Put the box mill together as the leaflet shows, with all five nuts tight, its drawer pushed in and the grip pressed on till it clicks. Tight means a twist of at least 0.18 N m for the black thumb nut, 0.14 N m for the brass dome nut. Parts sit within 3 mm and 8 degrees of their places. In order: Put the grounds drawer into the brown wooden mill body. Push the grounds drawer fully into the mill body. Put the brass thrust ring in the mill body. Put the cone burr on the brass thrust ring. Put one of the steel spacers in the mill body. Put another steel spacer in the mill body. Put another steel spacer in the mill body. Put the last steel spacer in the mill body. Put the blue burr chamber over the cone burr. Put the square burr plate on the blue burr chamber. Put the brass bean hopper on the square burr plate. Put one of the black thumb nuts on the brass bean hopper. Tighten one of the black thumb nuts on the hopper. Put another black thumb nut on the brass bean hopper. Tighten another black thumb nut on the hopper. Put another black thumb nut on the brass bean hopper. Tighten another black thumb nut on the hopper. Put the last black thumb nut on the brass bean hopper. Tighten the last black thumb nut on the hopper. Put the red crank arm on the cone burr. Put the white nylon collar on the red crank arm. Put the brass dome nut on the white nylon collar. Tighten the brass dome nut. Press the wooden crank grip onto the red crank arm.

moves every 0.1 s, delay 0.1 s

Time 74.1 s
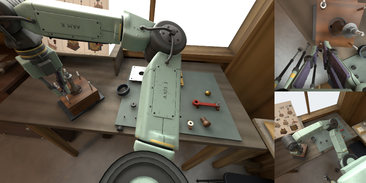C548 R429582324500600500563500577013e517542330

R500504500
hold
hold
hold
R500504500
R499508500
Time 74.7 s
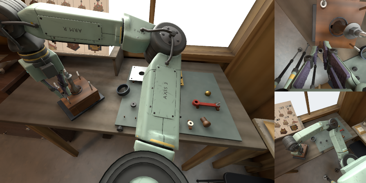C548 R429583324500600500563500577013e517543330

R499510501
R500511500
R500515500
R500519500
R500517500
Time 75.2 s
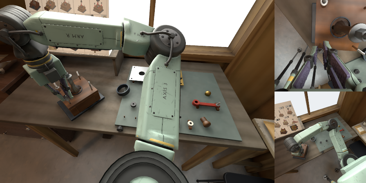C548 R429590324500600500563500577013e518546331

R500512500500500500515
R500506500
hold
hold
hold
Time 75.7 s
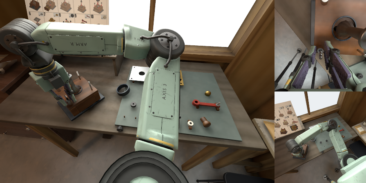C548 R429595324500600500563500577027e518547332

hold
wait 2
R500491500
R501480500
R503468500
R508463499500499500504e503488495
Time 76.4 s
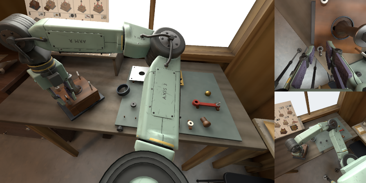C548 R430587324500600500563500577028e518544330

R518470498500497500500
R529484497500495500500
R541499496500494500500
R549508495500493500500
R553513494500493500500e552514483
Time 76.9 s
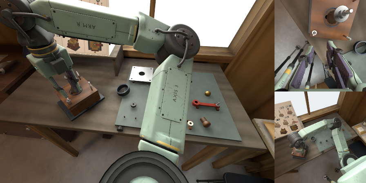C548 R444580323500600500557500582032e533545327

R554514494499492499500e555508475
R554514494499492499500e554504468
R553514494500492499500e553504463
R553514494500492499500e552502456
R554515494499492499500e550507453
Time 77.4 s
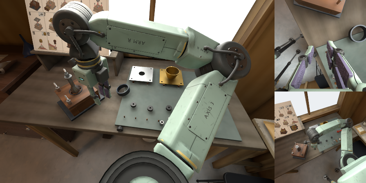C548 R474588319500600501544499590032e562549309

R554514494499493500500e545509449
R554514495500493500500e541507443
R553514495500492499500e537506440
R553514494500492499500e530506438
R553514494500492499500e525505435
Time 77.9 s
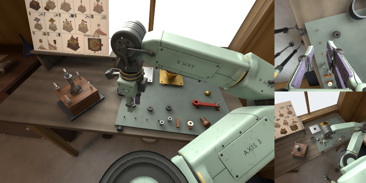C548 R500595317500600500532500595032e583554279

R554513494500493499500e519505435
R554514494499492499500e513503436
R551514495500492499500e508508444
R543517496500494499500e504505452
R533518496500496500500e501505464
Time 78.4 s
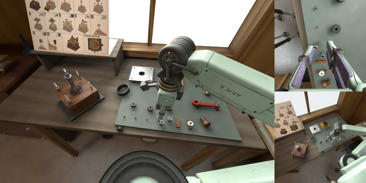C548 R527602314500600500519500598032e589557248

R518512498500497499500e500501481
R506505500
hold
hold
hold
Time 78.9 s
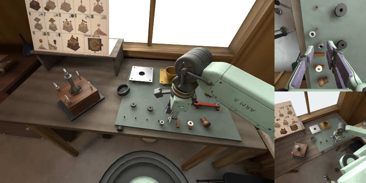C548 R534606313500600500516500599032e589558243

hold
R500505500
R500511500
R500514500
R500512500
R500507500
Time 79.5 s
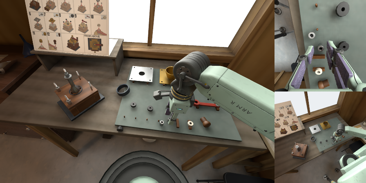C548 R534611313500600500516500599032e590560243

hold
hold
hold
R500500500500500500468
hold
hold
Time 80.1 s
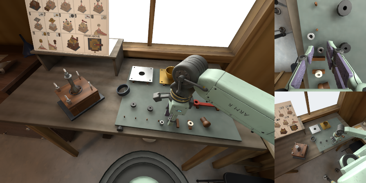C548 R534612313500600500516500599027e590560243

hold
hold
hold
hold
hold
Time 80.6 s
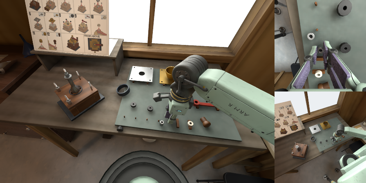C548 R534612313500600500516500599013e590560243

hold
hold
R493485503500502500500
R484471507500503500500
R470471514500506500500
R457479520500509501500
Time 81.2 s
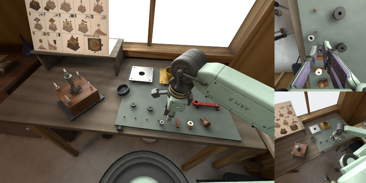C548 R529604315500600500519500598013e588553251

R451484523500510500500
R449484523500510500500e481476558
R449484523500510501500e480489561
R450485523500510501500e478500563
R450485523500510501500e472497559
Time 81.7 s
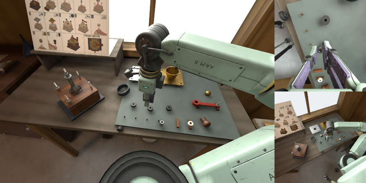C548 R504596327500600500536500593013e578543282

R451485522501510500500e468498555
R450484522501510500500e464492549
R449484523501510501500e460494547
R451485523501510501500e459497542
R452485522501510500500e456492535
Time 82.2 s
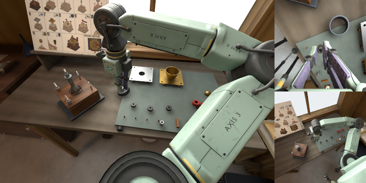C548 R477587339500600500553500585013e558540308

R452485522501510500500e454494533
R449484523501510501500e452499532
R450485523500509501500e451497527
R450485523500510500500e449491520
R451484522501510500500
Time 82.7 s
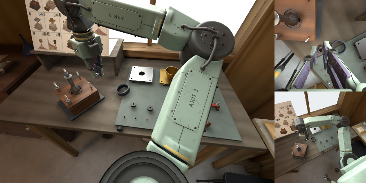C548 R451579350500600499567501574013e532537323

R451485522502510500500
R458491520502508501500
R467499516501507501500
R481509511
R491515506501502500500
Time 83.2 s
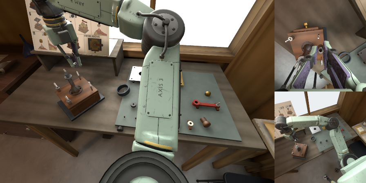C548 R429576360501600499578500563013e510535328

R498512502
hold
hold
hold
R501503500
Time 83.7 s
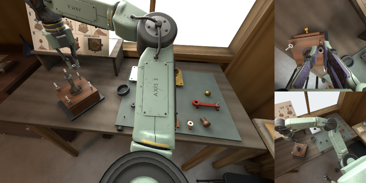C548 R428579361501600500578499562013e510536328

R500506500
R500508500
R500508500
R500507500
R500506500
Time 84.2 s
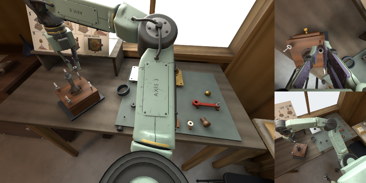C548 R428582361501600500578499562013e511538329

R500504500
hold
R500500500
hold
R500501500
R500505500
R499508500
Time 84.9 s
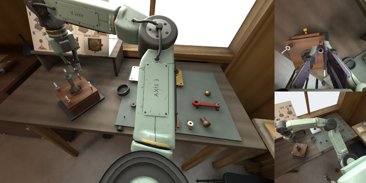C548 R428584361501600500578499562013e511539329

R499510500
R499511500
R500515500
R501519500
R501518500
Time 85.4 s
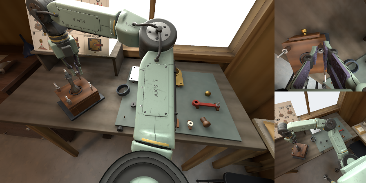C548 R428590361501600500578499562013e512542331

R500513500500500500514
hold
R500501500
R500500500
hold
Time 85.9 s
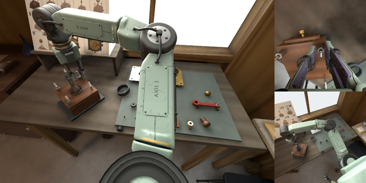C548 R428595361501600500578499562027e513543331

hold
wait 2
R500485500
R501468500500500500505
R508456496500501500500
R517457490500502500500e512484490
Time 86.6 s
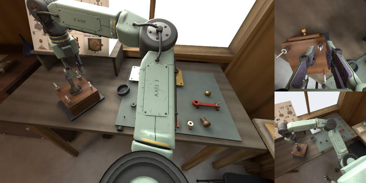C548 R429584360501600500578499562032e513538329

R528467485500503500500e524496493
R535480481499504500500e534502493
R541497479499504500500e543504490
R545508477500504500500e549504486
R548515475499505500500e551508483
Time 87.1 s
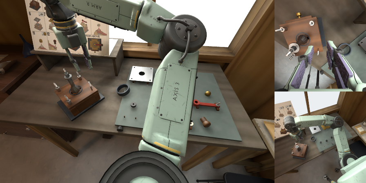C548 R448576350500600501582500557032e532537323

R547517475499505499500
R548518474499504499500
R547518474499504500500
R548518474499504500500
R547518474499504500500e544510465
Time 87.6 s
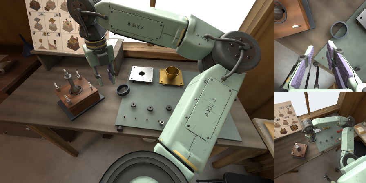C548 R475585336500600501587500549032e557543310

R548518474499504499500e543510460
R547517475499504499500
R547517475499504500500
R547518474499505500500
R548518474499505499500e533517446
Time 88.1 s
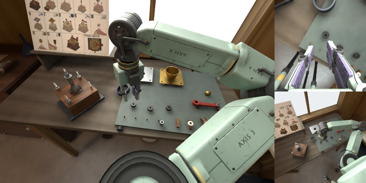C548 R497593324499600501590500543032e578551288

R547517475499504499500e527506437
R547517475499504500500e522504430
R545518475499504500500e517514435
R538520479500503500500
R529520485500503499500e507515458
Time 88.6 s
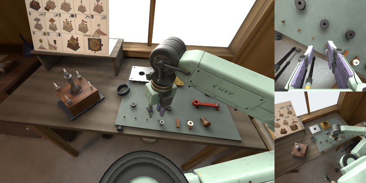C548 R520603311499600500593501537032e589559255

R516513492e502502475
R505505497
hold
hold
R500506500
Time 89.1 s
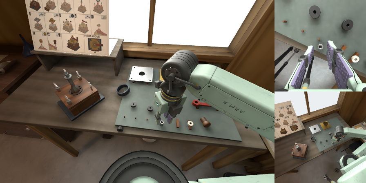C548 R524606309500600500594500535032e590560249

R500511500
R500514500
R500513500
R500508500
hold
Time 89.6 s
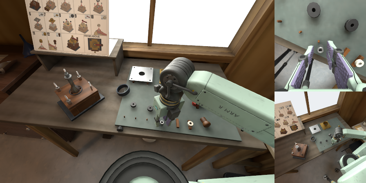C548 R524612309500600500594500535032e590562249

hold
R500500500500500500468
hold
hold
hold
hold
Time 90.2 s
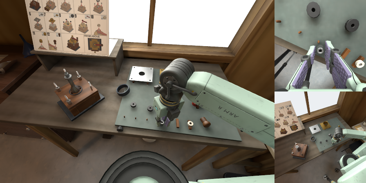C548 R524612309500600500594500535015e590562249

hold
hold
hold
hold
hold
R494485502
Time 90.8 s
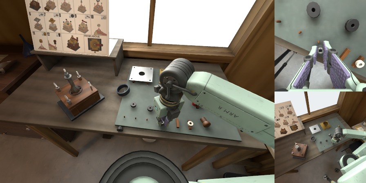C548 R524612309500600500594500535013e590563249

R486471506
R473469512
R461476517
R455480520500501501500
R455481520500501501500
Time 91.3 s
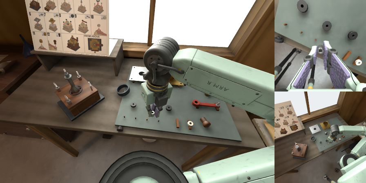C548 R509599316501600500594499534013e584548268

R454480520
R453480521e471487556
R453481521501501500500e470494555
R453481520e466500556
R454480520500501500500e463495548
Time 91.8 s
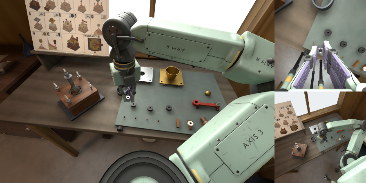C548 R485588327501600500594499533013e568540296

R454480520500501501500e461491540
R454480521e458495539
R453480520e457497536
R454481520501501500500e455491528
R456482519e457488521
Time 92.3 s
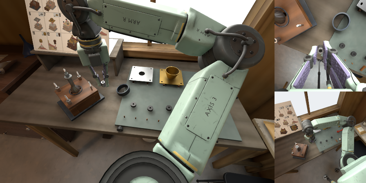C548 R461578337501600500595500532013e546536315

R461488517e461501523
R470498513e471510521
R483509509e485511513
R493513504e497507505
R498510500e502505502
